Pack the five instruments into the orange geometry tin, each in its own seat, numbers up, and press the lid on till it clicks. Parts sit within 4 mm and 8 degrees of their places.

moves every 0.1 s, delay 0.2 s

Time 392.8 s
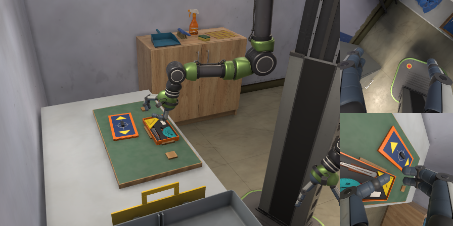C530 R477665541430567525444427540022t500480630i512519631m488519631e592606543 L634706442491588453416519551126t500575645i512426647m488426647e696590501

R476501511466535515500
R476502511466535516500
R475503511466534516500
R476504511466534516500
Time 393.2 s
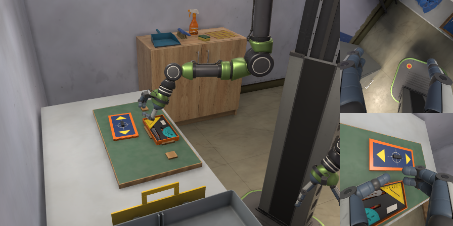C530 R469665545430566528483447583022t500480630i512519631m488519631e590606542 L634706442491588453416519551126t500575645i512426647m488426647e696590501

R476506511466534515500
R476507511466535514500
R476509511465535512500
R476511511465535507500
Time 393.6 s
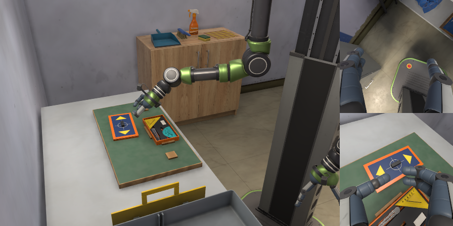C530 R460667549430565530527485595022t500480630i512519631m488519631e587606541 L634706442491588453416519551126t500575645i512426647m488426647e696590501

R477512510465534501500
R479512509469531495500
R482512507472527490500
R485512506476523484500
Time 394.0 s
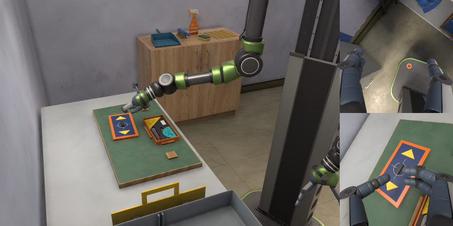C530 R452671553438573529563524573022t500480630i512519631m488519631e580606542 L634706442491588453416519551126t500575645i512426647m488426647e696590501

R487513505477520479500
R489514505479518475500
R491516505481515472500
R493517504484512473500
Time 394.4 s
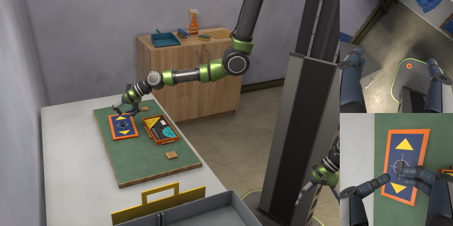C530 R447676555461590519585527545022t500480630i512519631m488519631e568606543 L634706442491588453416519551126t500575645i512426647m488426647e696590501

R495516503487508476500
R497515501491505482500
R499513501494502488500
R501509500497501493500
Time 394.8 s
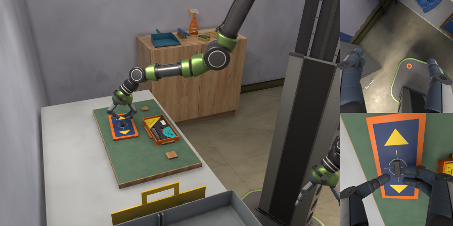C530 R445683556492600504595506530022t500480630i512519631m488519631e549601546 L634705442491588453416519551126t500575645i512426647m488426647e696590501

hold
hold
hold
R501499500
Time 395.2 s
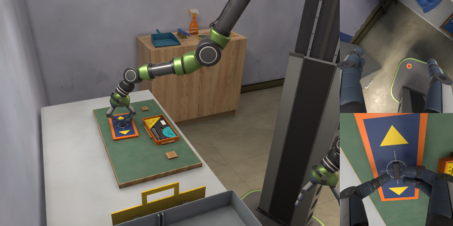C530 R445686556501600500596499528022t500480630i512519631m488519631e541597548 L634705442491588453416519551126t500575645i512426647m488426647e696590501

hold
R501502500
R501508500499500501500
R501512500
R501512500
R501509500
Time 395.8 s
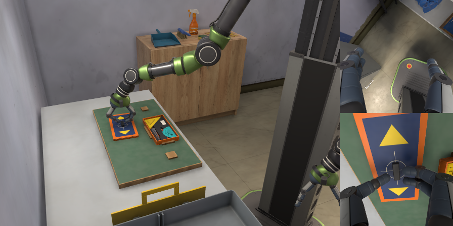C530 R445687556500600500596500528022t500480630i512519631m488519631e540597548 L634706442491588453416519551126t500575645i512426647m488426647e696590501

hold
hold
hold
Rt500505500i500495500m500495500
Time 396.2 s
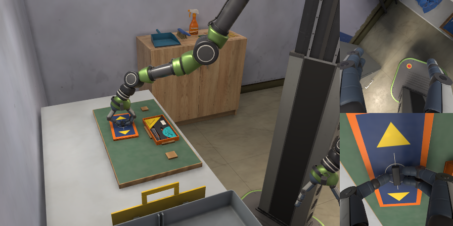C530 R445691556500600500596500528022t500480629i512519631m488519631e538596549 L634705442491588453416519551126t500575645i512426647m488426647e696590501

hold
Rt500505500i500495500m500495500
Rt500505500i500495500m500494500
Rt500505500i500500499m500499499
Rt500501499i500498499m500498499
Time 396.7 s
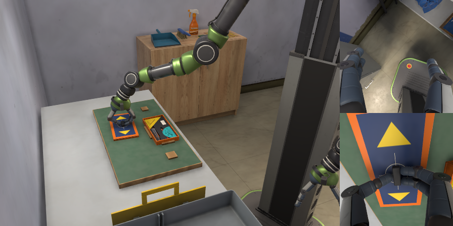C530 R445691556500600500596500528014t500485629i512515631m488515631e538596549 L634706442491588453416519551126t500575645i512426647m488426647e696590501

Rt500504497i500495497m500495497
Rt500507495i500492496m500492496
Rt500509494i500492496m500492496
Ri500492496m500492496
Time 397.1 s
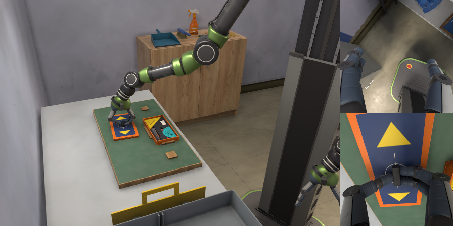C530 R445691556500600500596500528010t500487629i512513630m488513631e538596549 L634706442491588453416519551126t500575645i512426647m488426647e696590501

Rt500509495
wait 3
R501494500
R501489500
R501482500
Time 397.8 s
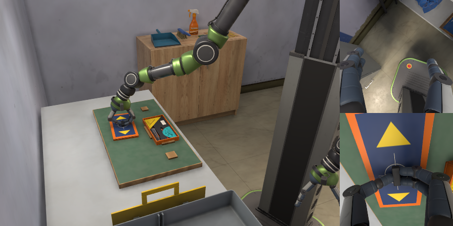C530 R445691556500600500596500528009t500487628i512513630m488513630e538596549 L634705442491588453416519551126t500575645i512426647m488426647e696590501

R503478499
R512475497
R525475495501498500500
R543478492501497500500
